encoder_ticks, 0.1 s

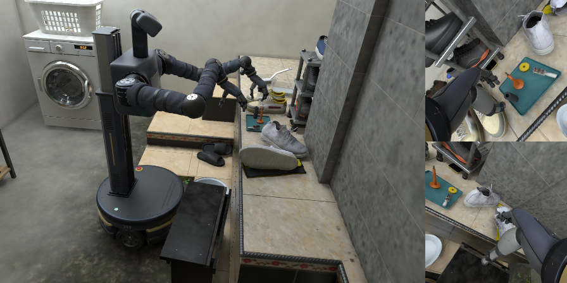R joints 94 25 -78 112 62 -98 82, 508 -30 904, 0 0 -100, 100 0 0, 96, tips 15 -12 123, 21 106 124, 4 106 125, -13 107 122, -28 104 102. L joints 51 43 -27 87 54 -81 4, 640 329 809, 0 0 -100, -97 25 0, 45, tips 15 -17 124, 24 -77 125, 6 -77 125, -10 -40 66, -21 -39 60. Torso joints 508. Base. Camera 566 -1436 1564, -8 85 -53, 99 14 6
3122,2335,1161,3327,2750,932,2980,96,15,-12,123,21,106,124,4,106,125,-13,107,122,-28,104,102,2633,2542,1736,3034,2659,1126,2097,45,15,-17,124,24,-77,125,6,-77,125,-10,-40,66,-21,-39,60,508,0,0,2048

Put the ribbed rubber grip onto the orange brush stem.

3122,2335,1161,3326,2750,932,2980,96,15,-12,123,21,106,124,4,106,125,-13,107,122,-28,104,102,2620,2543,1737,3033,2660,1138,2090,45,15,-16,124,24,-77,125,6,-77,125,-10,-40,66,-21,-39,59,508,0,0,2048
